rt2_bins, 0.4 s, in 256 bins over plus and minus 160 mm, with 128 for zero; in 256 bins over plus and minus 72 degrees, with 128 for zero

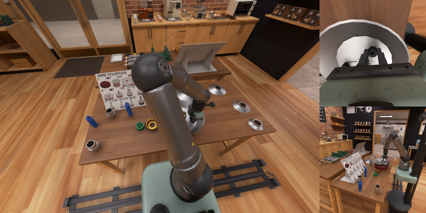R 356 -140 98, 0 0 -100, -100 -3 0, 26. Base. Camera 8 138 709, 63 -10 -77, -16 -99 0

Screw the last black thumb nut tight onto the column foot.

0 128 128 128 128 127 39 255 128 128 128
